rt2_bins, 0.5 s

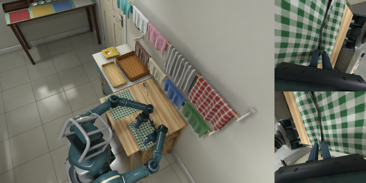R 445 -23 22, -62 9 -78, 78 0 -63, 13. L 450 140 22, -61 -9 -79, -79 0 61, 14. Base. Camera 72 -460 1510, 30 50 -81, 88 -48 3

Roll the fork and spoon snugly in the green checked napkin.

0 143 128 128 128 128 128 222 143 127 128 128 128 128 223 128 128 128
